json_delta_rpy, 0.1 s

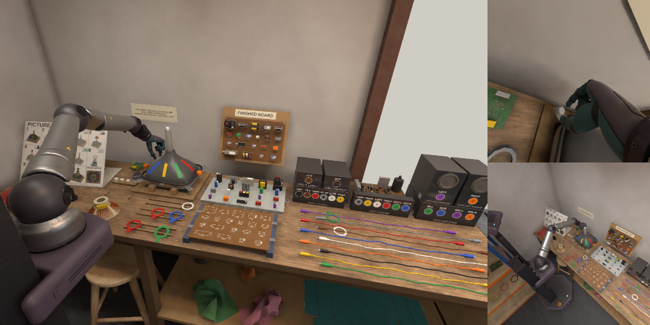R 794 129 88, -3 -13 -99, 97 -25 0, 12, tips 15 28 124, 15 66 125, 6 44 70, -10 40 64, -21 40 57. Base. Camera -330 -552 708, 87 16 -46, 20 -98 3

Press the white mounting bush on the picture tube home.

{"arm": {"position": {"x": -3.8, "y": 0.2, "z": -1.6}, "rotation": {"roll": 0.4, "pitch": 0.0, "yaw": 0.0}, "grip": 0.14, "middle": {"middle_x": 0.1, "middle_y": -0.2, "middle_z": 1.0}}}
